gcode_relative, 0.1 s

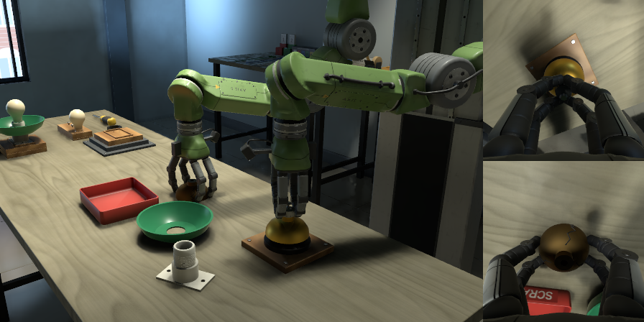R 428 -367 15, 0 0 -100, 0 100 0, 68, tips 19 -41 147, 18 43 146, -18 42 147, -18 -42 146. L 471 -29 85, 0 1 -100, -64 -77 0, 0, tips 19 5 145, 18 -6 146, -18 -5 146, -18 6 146. Base. Camera 1129 482 480, -68 -65 -33, -69 72 0

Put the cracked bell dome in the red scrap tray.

T1 G91 G1 X0.0 Y0.0 Z0.0 A0.0 B0.0 C0.0 S53.6
T2 G91 G1 X-0.2 Y0.3 Z0.0 A0.1 B-0.1 C-1.0 S0.0
